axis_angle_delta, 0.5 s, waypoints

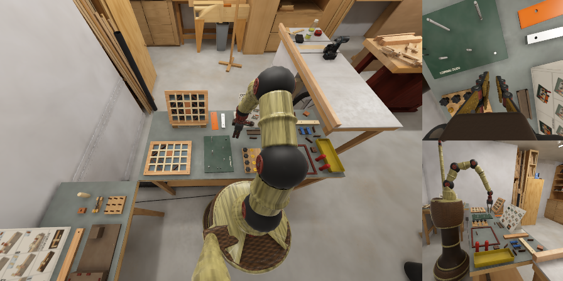R 558 -131 985, 0 1 -100, 92 -40 0, 17. Base. Camera 44 176 1891, 48 -11 -87, -22 -98 0

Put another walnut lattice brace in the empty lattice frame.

position: 1.2 -15.6 -5.2; rotation: -0.09 0.00 1.00 8.1
base: 0.0 0.0 0.0
